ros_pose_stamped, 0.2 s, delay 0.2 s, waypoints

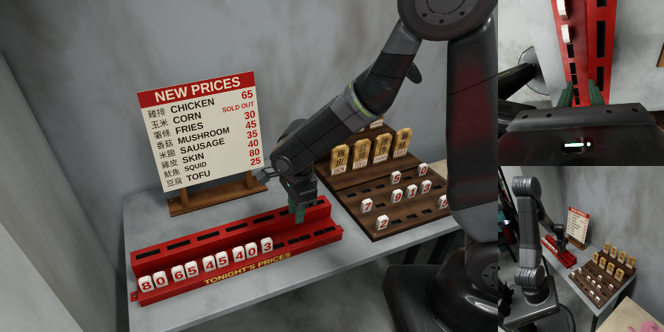R 291 327 77, 0 0 -100, 93 36 0, 28. Base. Camera -294 399 685, 79 5 -61, 3 -100 -5
pose: {position: {x: 0.2914, y: 0.3271, z: 0.0773}, orientation: {x: -0.566, y: -0.824, z: -0.001, w: 0.001}}
gripper: {position: 0.0282}
base: {forward: 0.0000, left: 0.0000, turn_left: 0.000}

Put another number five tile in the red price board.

pose: {position: {x: 0.3460, y: 0.2428, z: 0.0774}, orientation: {x: -0.567, y: -0.824, z: 0.000, w: 0.000}}
base: {forward: -0.0005, left: -0.0001, turn_left: 0.000}
